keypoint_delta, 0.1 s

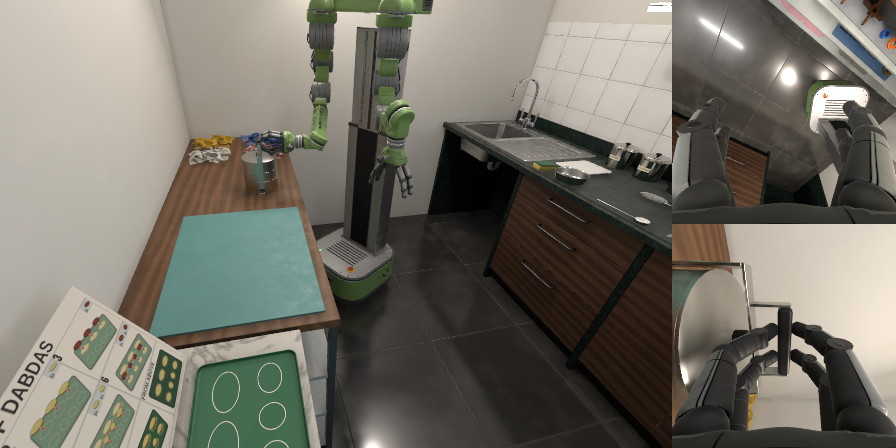R -317 487 1407, -98 0 -18, 1 -100 -5, 12, tips 19 -13 147, 18 16 150, -18 14 149, -18 -15 148. L 213 515 1067, 0 100 0, -71 0 71, 126, tips 18 74 147, 18 -74 147, -18 -74 147, -18 74 147. Base. Camera 708, 2 54 84, 100 -3 0

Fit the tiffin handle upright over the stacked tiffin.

R496500499500487500499511501t500505499i500495499m500494498r500505499 L500500500500500500500500500 B500500500
